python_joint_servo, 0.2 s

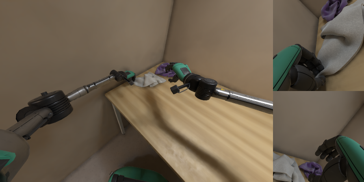R joints 83 59 -90 117 -4 -37 88, 596 -102 194, 62 25 -74, 69 28 67, 44, tips 15 18 124, 21 76 126, 4 76 125, -13 77 121, -27 78 109. L joints 67 29 -71 60 53 -26 7, 725 145 19, 33 -3 -94, -84 46 -31, 8, tips 14 -34 124, 21 -59 126, 4 -55 125, -13 -56 122, -28 -57 109. Torso joints 244. Base. Head 9 38. Camera 138 13 499, 70 12 -70, 15 -99 -2
right.servo_j([1.446, 1.025, -1.574, 2.037, -0.076, -0.639, 1.536])
right.gripper.move(0.044)
right.move_thumb(0.015, 0.018, 0.124)
right.move_index(0.021, 0.076, 0.126)
right.move_middle(0.004, 0.076, 0.125)
right.move_ring(-0.013, 0.077, 0.121)
right.move_little(-0.027, 0.078, 0.109)
left.servo_j([1.178, 0.509, -1.231, 1.039, 0.924, -0.453, 0.114])
left.gripper.move(0.008)
left.move_thumb(0.014, -0.034, 0.124)
left.move_index(0.021, -0.059, 0.126)
left.move_middle(0.004, -0.055, 0.125)
left.move_ring(-0.013, -0.056, 0.122)
left.move_little(-0.028, -0.057, 0.109)
torso.move(0.244)
base.move(0.000, 0.000, 0.000)
head.move(0.150, 0.659)

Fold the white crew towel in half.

right.servo_j([1.446, 1.023, -1.575, 2.034, -0.074, -0.638, 1.535])
right.move_thumb(0.015, 0.017, 0.124)
right.move_index(0.021, 0.077, 0.126)
right.move_little(-0.027, 0.079, 0.109)
left.servo_j([1.152, 0.511, -1.220, 1.038, 0.885, -0.392, 0.135])
left.gripper.move(0.001)
left.move_thumb(0.015, -0.037, 0.124)
left.move_index(0.021, -0.053, 0.126)
left.move_middle(0.004, -0.050, 0.125)
left.move_ring(-0.013, -0.051, 0.122)
left.move_little(-0.028, -0.052, 0.109)
